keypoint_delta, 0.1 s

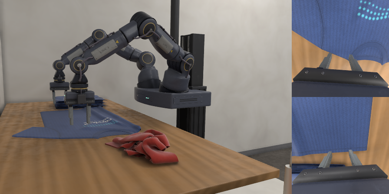R -532 221 1550, 0 100 0, -90 0 -44, 55. L -263 220 993, 0 100 0, 90 0 44, 55. Base. Camera 1086, 0 12 99, 100 -1 0

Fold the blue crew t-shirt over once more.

R495530498500500499500500499 L495530498500500499500500499 B500500500
